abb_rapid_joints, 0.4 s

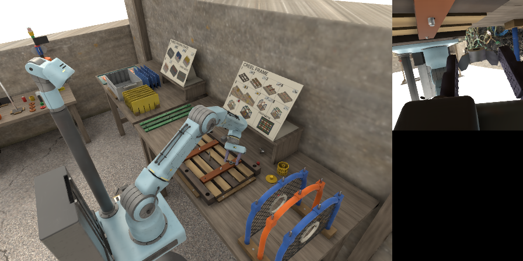R joints -9 55 6 77 -60 124 -53, 536 59 105, -68 -39 -61, 50 -87 0, 49. Torso joints 497. Base. Camera -10 -622 950, 39 70 -60, 84 -54 -8
MoveAbsJ [-9.2,55.2,5.9,76.6,-60.2,124.1,-53.4], vmax, fine, tool0;
g_MoveTo 48.6;
Set_torso [496.9];
Set_base [0.0,0.0,0.0];

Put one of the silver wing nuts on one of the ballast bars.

MoveAbsJ [-15.5,60.2,3.5,75.8,-66.5,138.4,-60.3], vmax, fine, tool0;
g_MoveTo 43.8;
